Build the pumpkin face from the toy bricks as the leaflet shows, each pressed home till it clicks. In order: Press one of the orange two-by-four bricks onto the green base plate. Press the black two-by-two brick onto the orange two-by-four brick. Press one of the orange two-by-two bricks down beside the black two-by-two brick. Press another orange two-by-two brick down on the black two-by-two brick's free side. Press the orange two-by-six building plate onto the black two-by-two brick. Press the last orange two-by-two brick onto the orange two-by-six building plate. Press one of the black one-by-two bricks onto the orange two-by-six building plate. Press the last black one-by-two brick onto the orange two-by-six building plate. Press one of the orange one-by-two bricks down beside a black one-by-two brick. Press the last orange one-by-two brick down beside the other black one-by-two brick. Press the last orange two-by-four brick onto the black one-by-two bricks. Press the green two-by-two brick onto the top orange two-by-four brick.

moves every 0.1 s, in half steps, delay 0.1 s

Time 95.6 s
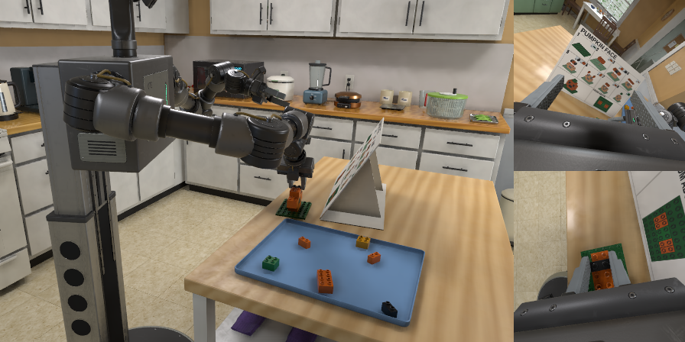C519 R536620556516584551596500471030e504558463 L530558615590528466478460411110e439578675

R498510499
R498514499
R498512499
R499512497
hold
hold
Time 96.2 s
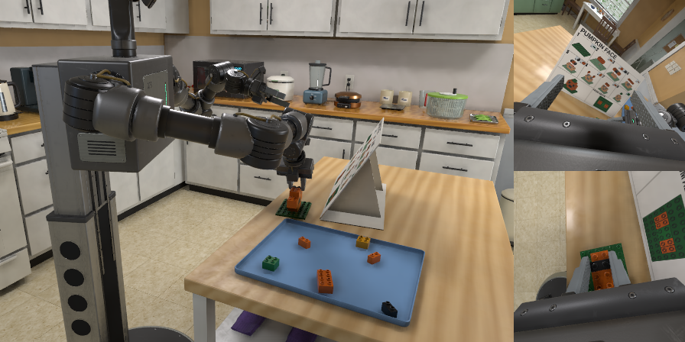C519 R536621556516584551596500471030e504559463 L529558615590528466478460411110e439578675

R500508500
R500502500499500502518
hold
R500502500500500500500
hold
R499494497
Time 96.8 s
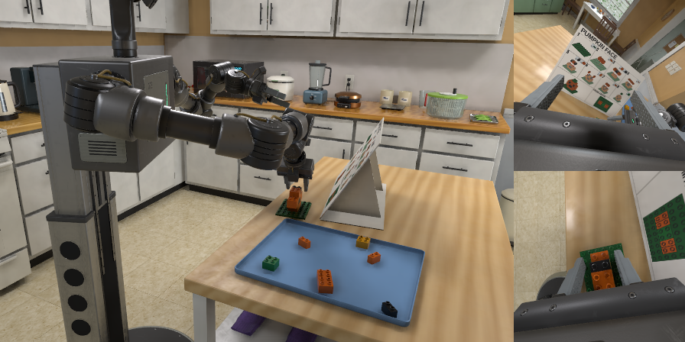C519 R536621556516584551596500471048e504559463 L530559615590528466478460411110e439578675

R499474497
R501450494
R507434472500506500500
R513434444500512500500
R520460415502518501500
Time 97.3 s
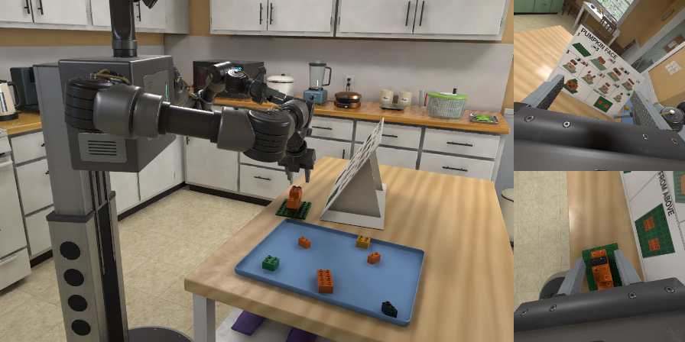C519 R537611552518584551595500468048e505554460 L530559615590528466478460411110e439578675

R527488396503522499500
R530506384503524499500
R530508384503524499500
R527508387502524501500
R527508387500524500500
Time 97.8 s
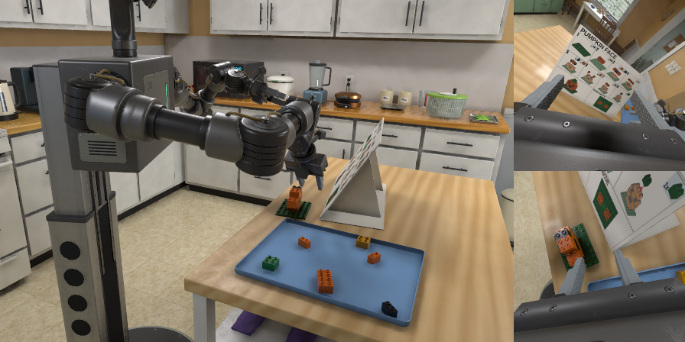C519 R544608524528583548586500449048e502553437 L530558615590528466478460411110e439578675

R528508385501524498500
R528508385501524498500
R528508385503524499500
R528508385503524499500
R528510385501524498500
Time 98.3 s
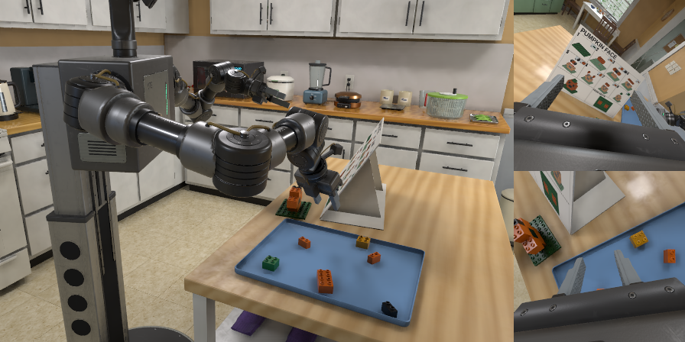C519 R551610494539582542573500431048e493555415 L530558615590528466478460411110e438578675

R528510385500524500500
R529510383501524498500
R528510385501524498500
R526512384501524498500
R528514385501524498500
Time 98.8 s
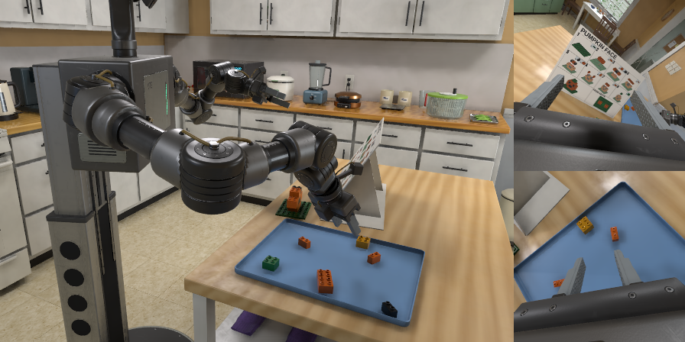C519 R558613464548581533556500417048e482556399 L530558615590528466478460411110e439578675

R526514384501524498500
R529514383501524498500
R526514384499524497500
R527516387499524497500
R524518397501522498500
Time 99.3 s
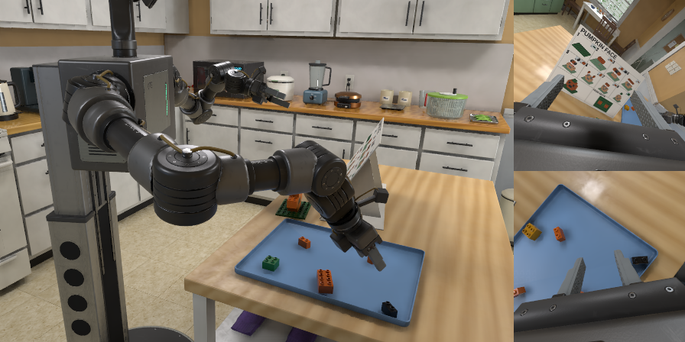C519 R565617433555580522537500407048e473557390 L530558615590528466478460411110e439578675

R520524416501518498500
R511528443499512497500
R506530469
R503516488
R501506498500502500500
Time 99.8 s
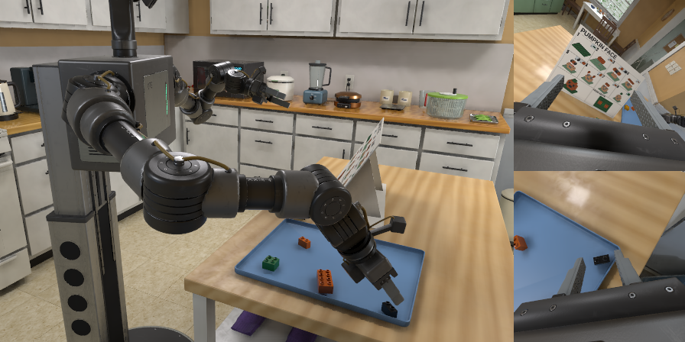C519 R569623417558580516527500404048e470559388 L530558615590528466478460411110e439578675

hold
hold
R505508503500498500500
R510518507
R508528506500498500500
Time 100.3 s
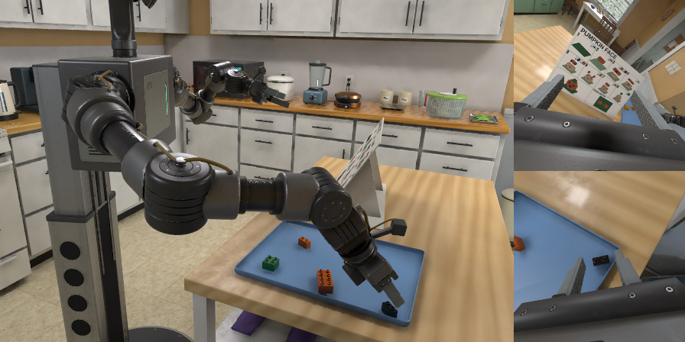C519 R570625417558580516527500404048e470560389 L529558615590528466478460411110e439578675

R503532504
R500528500
R498522499
hold
hold
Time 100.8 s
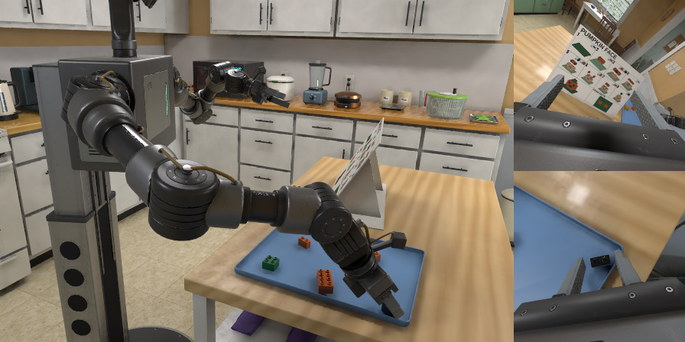C519 R571632417558580517527500404048e471563391 L530558615590528466478460411110e439578675

hold
R500500500500500500460
R500500500500500500460
R500500500500500500460
R500500500500500500465
hold
